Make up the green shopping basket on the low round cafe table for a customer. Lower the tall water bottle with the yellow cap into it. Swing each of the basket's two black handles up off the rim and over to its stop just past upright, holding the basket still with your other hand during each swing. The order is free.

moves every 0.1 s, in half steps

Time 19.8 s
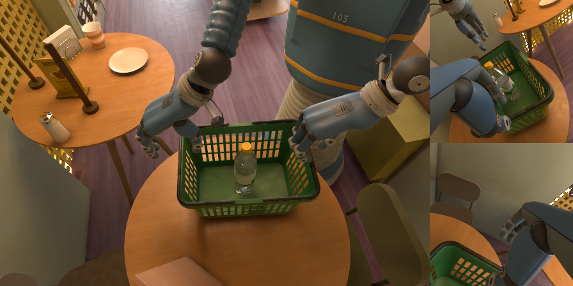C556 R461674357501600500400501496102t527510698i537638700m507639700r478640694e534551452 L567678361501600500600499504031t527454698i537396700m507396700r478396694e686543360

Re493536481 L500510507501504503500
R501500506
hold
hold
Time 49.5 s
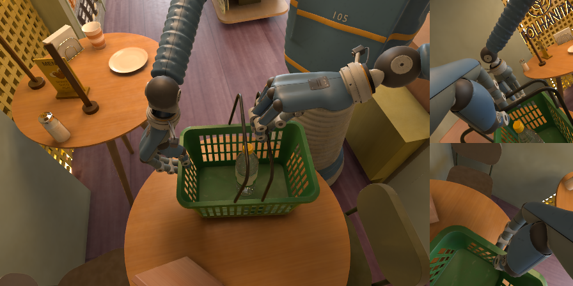C556 R461697357542591502409542496012t527555698i537592700m507593700r478593694e497585459 L528649360458591499591542503005t527444698i537414699m507413699r478413694e690570347

L499494502t500499500i500501500r500501500
L496490502t500501500i500499500m500498500r500499500
L492486502t500503500i500497500m500497500r500497500
L483484504t500503500i500495500m500495500r500496500
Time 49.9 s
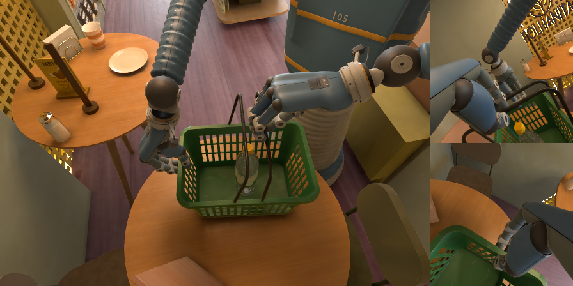C556 R461697357542591502409542496012t527555698i537592700m507593700r478593694e497585459 L527648359458591499591542504010t527447698i537412700m507411699r478411694e690570347

L472484506t500506500i500489500m500490500r500490500
L456490505t500513500i500482500m500483500r501484499
L445492505t500514500i500483500m500484501r501489499
L441494503i500489500r500488500
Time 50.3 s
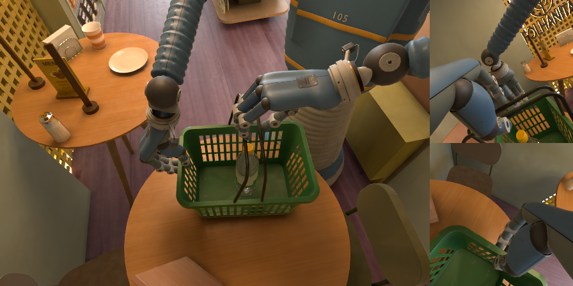C556 R461697357542591502409542496012t527555698i537592700m507593700r478593694e497585459 L520647360458591499591542504042t526461698i537393699m507392700r478396693e683567348

L446496503m500496500
L456496502
L470496502
L483496501
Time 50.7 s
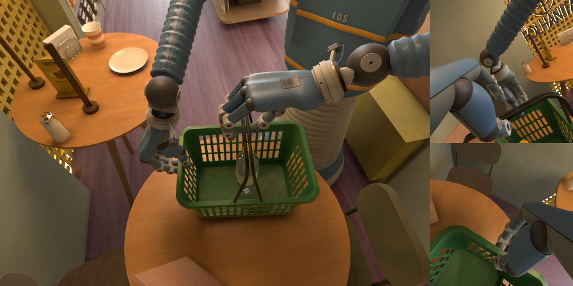C556 R461697357542591502409542496012t527555698i537592700m507593699r478593694e497584459 L512646359459591499591541504047t526464698i537391699m507390699r478390694e674565349

hold
hold
R505494503 Lt500499500
L502498504
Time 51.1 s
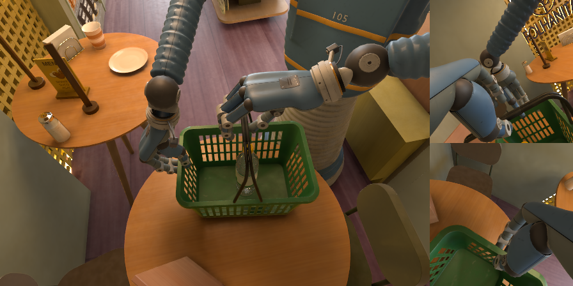C556 R461697357542591502409542496012t527555698i537592700m507593700r478593694e497584459 L512646359458591499591542504048t526464698i537391699m507390699r478390694e674566348

hold
Rt500502499i500498499m500499500r500499499 L506494506t500498499
Rt501500500i500499500m500499500r500499500 L513486506
Rt500498500i500501500m500502500r500501500 L522466507e501458517
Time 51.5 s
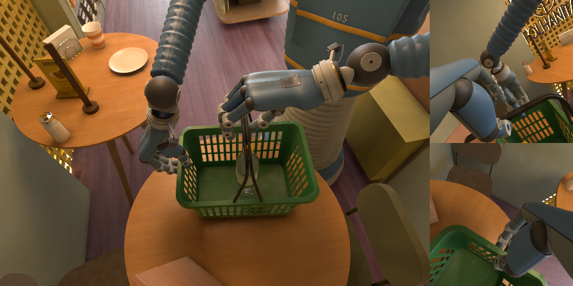C556 R461697357542591502410542496013t527555698i537594700m507594700r478594694e497584459 L513645359458591498591542504046t527463697i537391699m507390699r478390694e675567348

Rt500497500i500502500m500503500r500503500 L530440505t500499500e505424532
R504488505t500496500i500504500m500504500r500504500 L546422506t500498500e517394547
R501476506t500493500i500508500m500508500r500506499 L567416507e533376559
R494452506t500487500i500516499m500510499r500511499 L584424509e547382564
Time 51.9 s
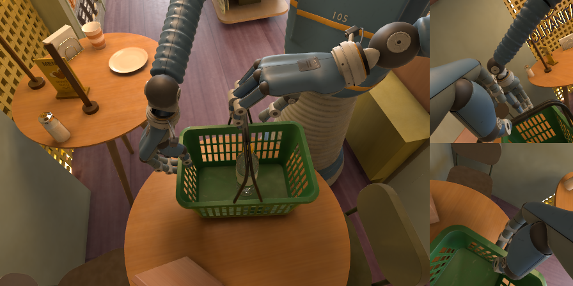C556 R461695357542591502410542496027t527548698i537602700m507601700r478600693e497584459 L521633359457590498590543503045t527461697i537390699m507390699r478390694e682555353

R490422505t500490500i500515499m500512499r500513500 L590436513e554400561
R488394504i500508500m500507500r500509500 L578452512e546430546
R488374504i500499500r500503500 L558468514e532460528
R488368504 L534484514e512486510
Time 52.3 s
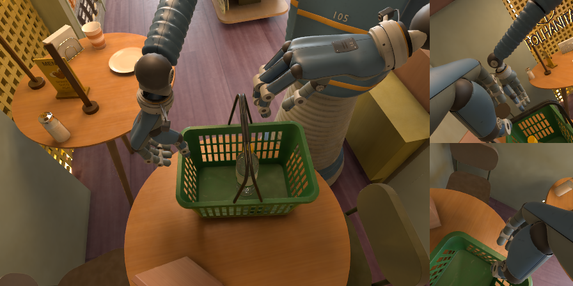C556 R460681357542591502409542496045t527540698i537612700m507610700r478611693e498577461 L532624359456590499590544504044t527461697i537390699m507390699r478390694e695543360

R488372507 L515496514e499504497
R491392506 L503500509e488510492
R496420507 Le485512490
R500450507
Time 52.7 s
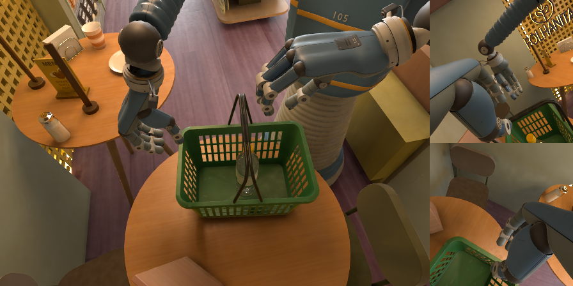C556 R458661357542591502409542496044t527540698i537610699m507610700r478611693e499570462 L534624360458591499591542503044t527461697i537390699m507390699r478390694e696542361

R503474507
R503490507
hold
hold
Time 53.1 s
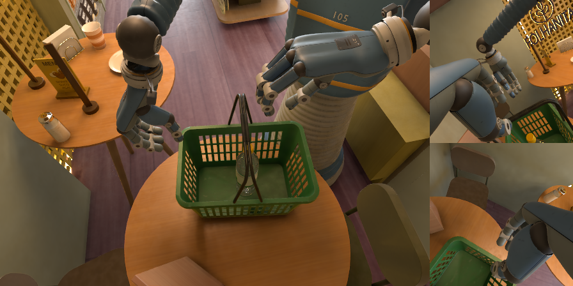C556 R458659357542591502409542496044t527540698i537610699m507610700r478611693e500569462 L534624360458591499591542504044t527461697i537390699m507390699r478390694e696543361

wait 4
L497500508
hold
hold
hold
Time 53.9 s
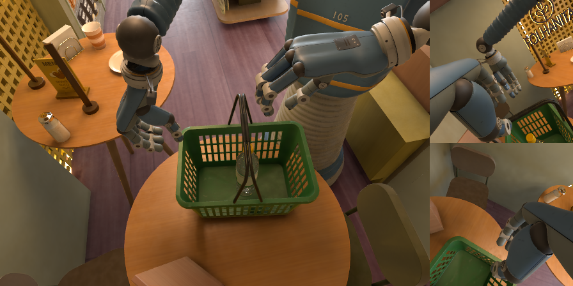C556 R458659357542591502409542496044t527540698i537610699m507610700r478611693e500569462 L534624360458591499591542504044t527461697i537390699m507390699r478390694e696542361

L500498507
hold
hold
hold
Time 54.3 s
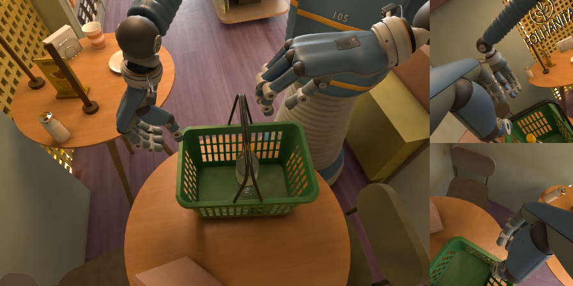C556 R458659357542591502409542496044t527540698i537610699m507610700r478611693e500569462 L534624360458591499591542504044t527461697i537390699m507390699r478390694e696542361

hold
hold
hold
hold
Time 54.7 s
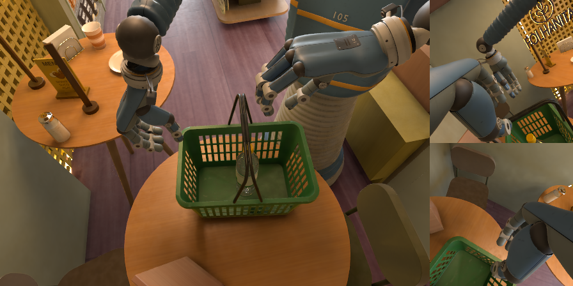C556 R458659357542591502409542496044t527540698i537610699m507610700r478611693e500569462 L534624360458591499591542504044t527461697i537390699m507390699r478390694e696542361

done
